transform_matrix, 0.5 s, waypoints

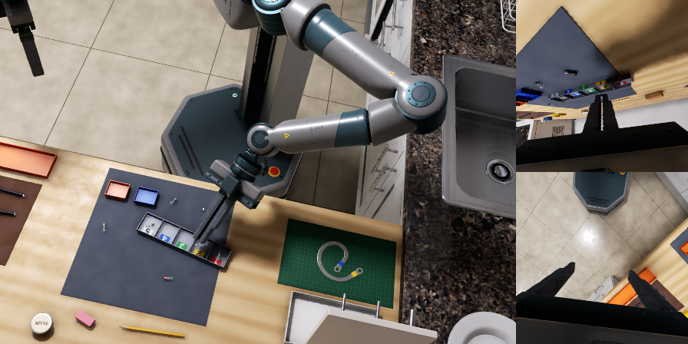R 641 109 173, 0 0 -100, 0 100 0, 128. L 413 644 43, 70 40 -60, -49 87 0, 5. Camera 635 1122 1188, -30 -44 -85, -91 40 12
right matrix: -1.000 0.000 -0.002 0.641 0.000 1.000 -0.002 0.109 0.002 -0.002 -1.000 0.173; gripper: 0.128
left matrix: -0.520 -0.493 0.698 0.413 -0.294 0.870 0.395 0.644 -0.802 0.001 -0.597 0.043; gripper: 0.005

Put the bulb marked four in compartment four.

right matrix: -1.000 0.000 -0.001 0.642 0.000 1.000 -0.001 0.110 0.001 -0.001 -1.000 0.172
left matrix: -0.550 -0.388 0.739 0.472 -0.230 0.922 0.313 0.591 -0.803 0.002 -0.596 0.042
